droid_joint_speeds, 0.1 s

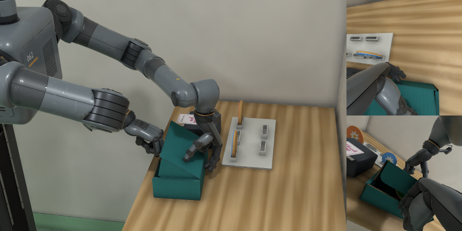R joints 78 18 -111 115 27 -92 139, 407 86 866, 14 1 -99, 98 -15 13, 0, tips 23 44 81, 24 47 124, 6 44 75, -13 40 67. L joints 47 33 -55 90 59 -91 98, 547 51 872, -47 -42 -78, -59 -52 63, 85, tips 17 4 123, 28 -97 125, 6 -98 124, -13 -40 66. Torso joints 706. Base. Camera 727 -1244 1781, -16 85 -50, 99 16 -4

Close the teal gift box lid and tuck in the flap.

[0.06, -0.03, -0.04, -0.06, 0.22, 0.22, 0.00, 1.00, 0.000, 0.000, 0.000, 0.000, 0.000, 0.000, 0.000, 0.000, 0.000, 0.000, 0.000, 0.000, 0.02, 0.01, -0.29, 0.25, -0.53, -0.05, 0.32, 0.14, 0.000, 0.000, 0.000, 0.000, 0.000, 0.000, 0.000, 0.000, 0.000, 0.000, 0.000, 0.000, -0.009, 0.000, 0.000, 0.00]
